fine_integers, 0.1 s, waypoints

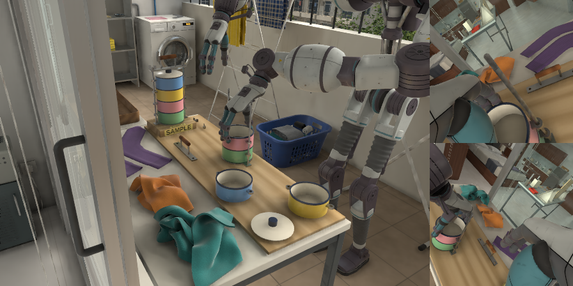R 669 -238 284, 0 1 -100, 87 50 1, 119, tips 21 -14 152, 34 130 153, 9 130 154. L 722 2 112, -1 0 -100, -97 -24 1, 104, tips 21 7 154, 34 -118 155, 9 -118 155. Base. Camera 1352 904 621, -46 -77 -45, -86 51 1
66917,-23774,28391,15755,27175,110,11900,2118,-1373,15174,3405,12975,15344,870,13012,15428,72210,219,11218,24730,-19364,-136,10413,2121,654,15380,3385,-11779,15450,880,-11818,15484,0,0,0

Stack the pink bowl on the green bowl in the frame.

66925,-23789,28335,15758,27176,110,11900,2149,-1358,15162,3399,12971,15370,870,13033,15426,72172,226,11134,24777,-19285,56,8971,2121,-98,15481,3385,-11281,15499,881,-11420,15483,89,-10,-3
